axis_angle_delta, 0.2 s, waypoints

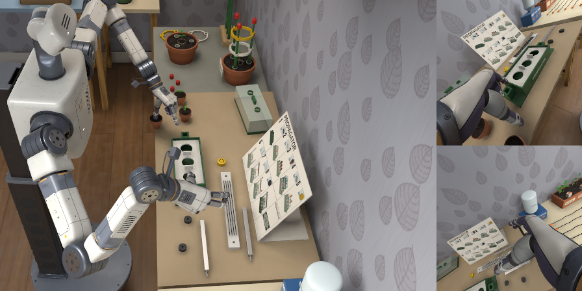R 543 -328 1244, 29 77 -57, 86 -47 -19, 96, tips 15 -12 123, 24 105 124, 6 106 125, -10 40 66, -21 39 60. L 366 309 902, 4 -27 -96, -87 46 -17, 64, tips 15 8 124, 15 -100 126, 6 -43 74, -10 -40 66, -21 -39 60. Camera 522 -1214 2295, 3 71 -71, 100 2 7

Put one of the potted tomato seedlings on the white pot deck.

right position: 0.0 0.0 0.0; thumb: 0.0 0.0 0.0; index: 0.0 0.0 0.0; middle: -0.1 0.0 0.0; ring: 0.0 0.0 0.0; little: 0.0 0.0 0.0
left position: -1.3 2.0 -0.1; rotation: -0.38 0.42 0.82 6.7; gripper: 6.5; thumb: -0.1 0.0 0.0; index: 0.0 -0.1 0.0; middle: 0.0 0.0 0.0; ring: 0.0 -0.1 0.0; little: 0.0 0.0 0.0
